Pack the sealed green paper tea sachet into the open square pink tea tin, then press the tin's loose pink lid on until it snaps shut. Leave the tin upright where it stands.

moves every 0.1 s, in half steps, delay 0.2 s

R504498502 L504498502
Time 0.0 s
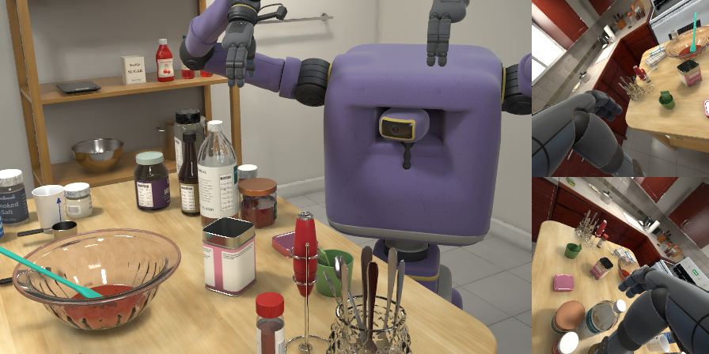C519 R486557582499600500472500404083t517489604i526592607m507592607e454554655 L577541535500600500527500596083t517511604i526408607m507408607e655524558

hold
Re502494506
R501496502e505486511
Re505486511
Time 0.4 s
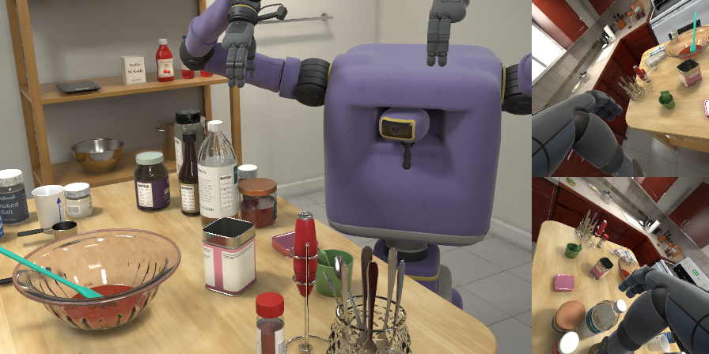C519 R486557582499600500472500404083t517489604i526592607m507592607e454553656 L577541535500600500527500596083t517511604i526408607m507408607e655524558

Re505486511
hold
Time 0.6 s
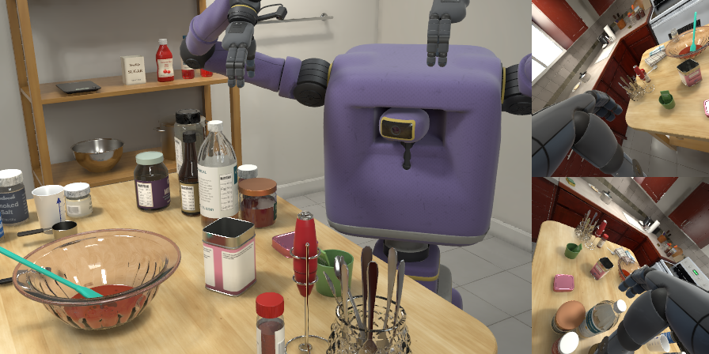C519 R485557582499600500472500404083t517489604i526592607m507592607e454552657 L577541535500600500527500596083t517511604i526408607m507408607e655524558

Re504488507
hold
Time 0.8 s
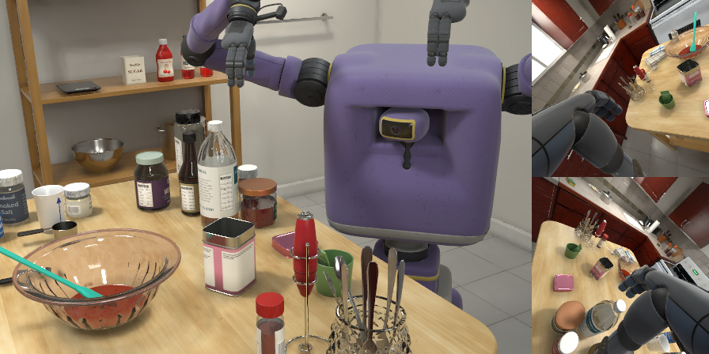C519 R485557582500600500472500404083t517489604i526592607m507592607e455551659 L577541535500600500527500596083t517511604i526408607m507408607e655524558

hold
hold
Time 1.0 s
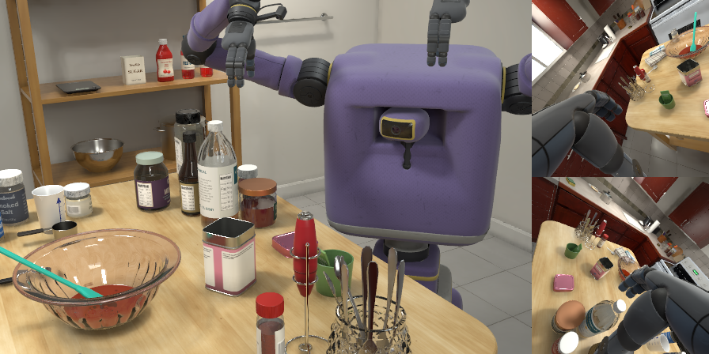C519 R485557582499600500472500404083t517489604i526592607m507592607e455550659 L577541535500600500527500596083t517511604i526408607m507408607e655524558

hold
R510504482499506498500t500506501i500493500m500493500
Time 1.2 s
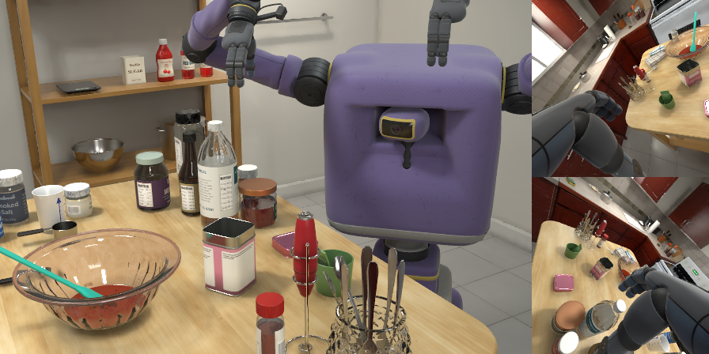C519 R485557582499600500472500404083t517489604i526592607m507592607e455550659 L577541535500600500527500596083t517511604i526408607m507408607e655524558

R518510458499510498500t500511501i500488500m500488500e504484462
R525518435500516496500t500512501i500488500m500488500e506480439 L503498501
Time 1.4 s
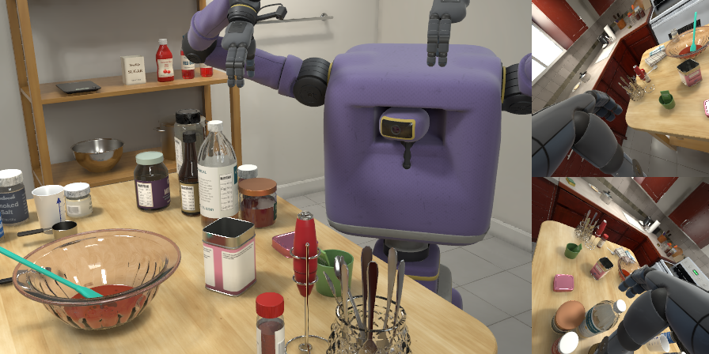C519 R486558581500600500470500405083t517490605i526590607m507590607e455549658 L577541535500600500527500596083t517511604i526408607m507408607e655524558

R529524420498520494500t500513500i500488500m500488500e511474429
R533526410497522495500t500512500i500488500m500488500
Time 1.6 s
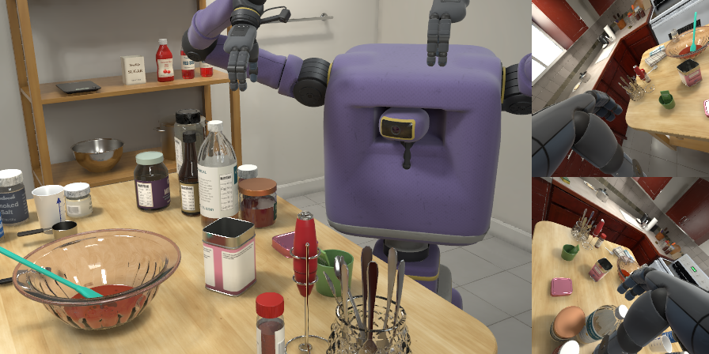C519 R488560574501600500465500406067t517499606i526582607m507582607e456547652 L577541535500600500527500596083t517511604i526408607m507408607e655524558

R534528408497522495500t500508500i500495500m500497500
R534528405498524494500i500497500m500497500
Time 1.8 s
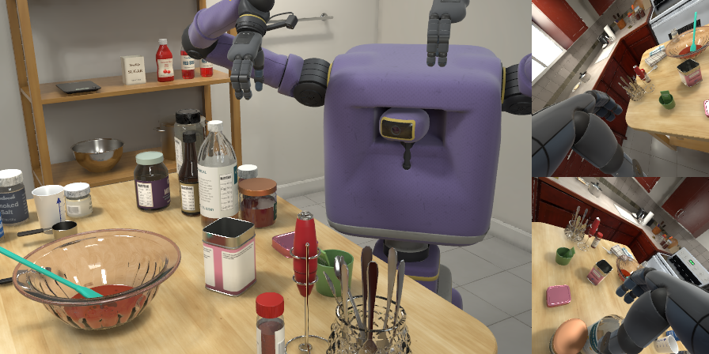C519 R492563564503600499457500410053t517506606i526575607m507575607e458543644 L577541535500600500527500596083t517511604i526408607m507408607e655524558

R534528405498524494500t500509499i500494499m500497499
R535528406497524495500t501518498i500487498m500493499e542478414
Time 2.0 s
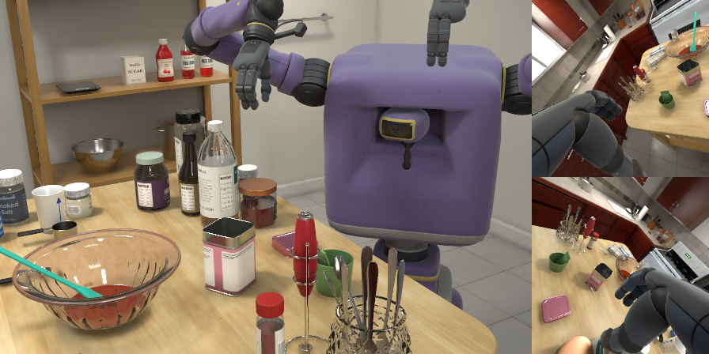C519 R495566553506600498450501414048t517510606i526573607m507573607e461540635 L577541535500600500527500596083t517511604i526408607m507408607e655524558

R534528408497524495500t500503500i500497500m500498500e550482414
R533528406497524495500t500493501i500502501e553492412
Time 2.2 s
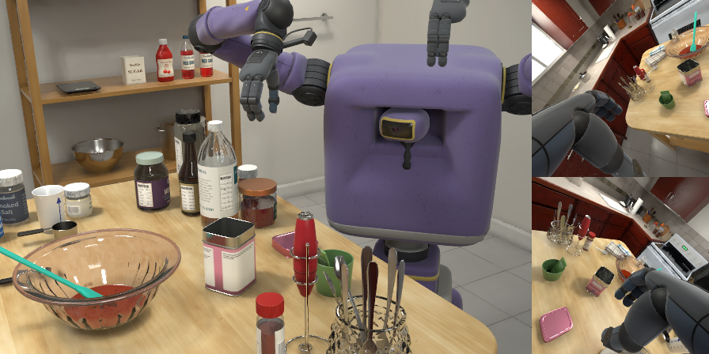C519 R499569543508600497442502418036t517517605i526568606m507568606e466538626 L577541535500600500527500596083t517511604i526408607m507408607e655524558

R533528406497522495500i500504501m500504501e557500411
R533528406497520495500e561508414
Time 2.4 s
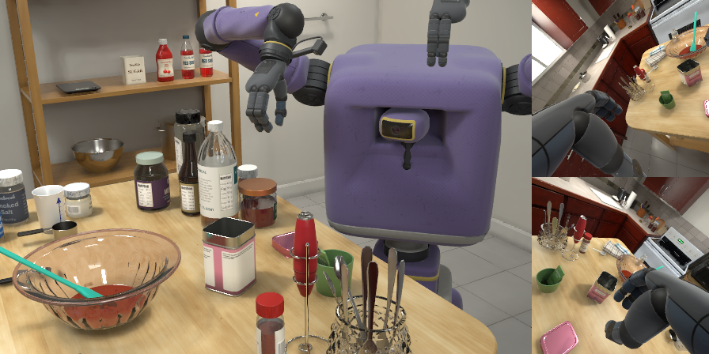C519 R502573532509599496435503424035t517517605i526568606m507568606e472537616 L577541535500600500527500596083t517511604i526408607m507408607e655524558

R533528406497518495500i500501500m500501500e567516415
R533530406497518495500e572524416
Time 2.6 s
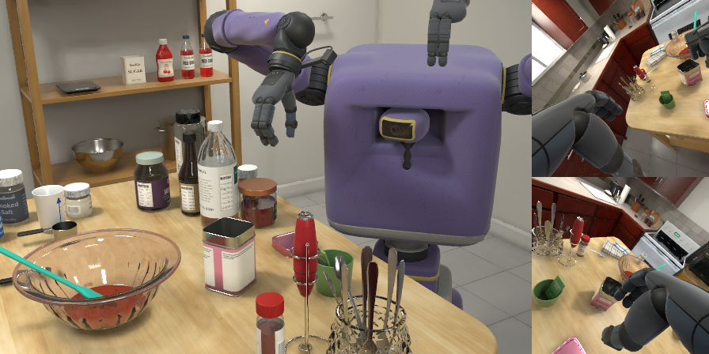C519 R506576522511599494430504429043t517511606i526570607m507570607e478537607 L577541535500600500527500596083t517511604i526408607m507408607e655524558

R534534408497520495500e579532419
R532538413497520495500e584540423
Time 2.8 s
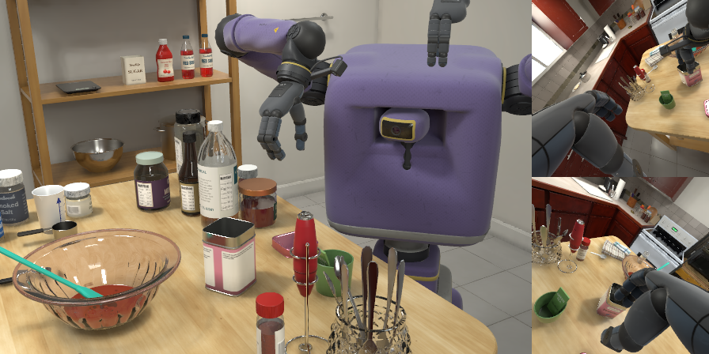C519 R509579511513599493425505434044t517510606i526570607m507570607e486539598 L578541535500600500527500596083t517511604i526408607m507408607e655524558

R528544418497522495500
R521548429497526495500
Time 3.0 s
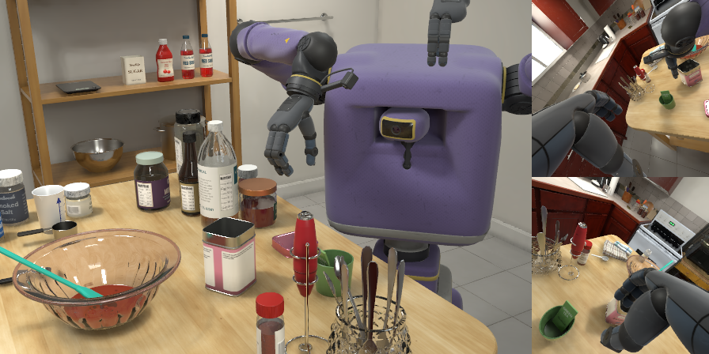C519 R513584501514599491420506440044t517510606i526570607m507570607e495543590 L578541535500600500527500596083t517511604i526408607m507408607e655524558

R518552446497528495500
R511544469497524495500
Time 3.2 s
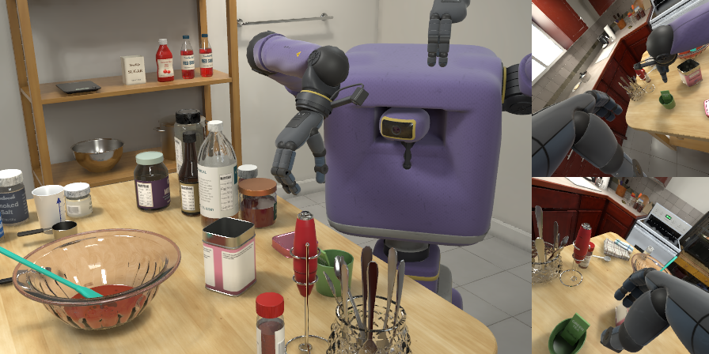C519 R515589493515598489415508448044t517510606i526570607m507570607e504549583 L578541535500600500527500596083t517511604i526408607m507408607e655524558

R505534490497516495500
R500516500496508498500
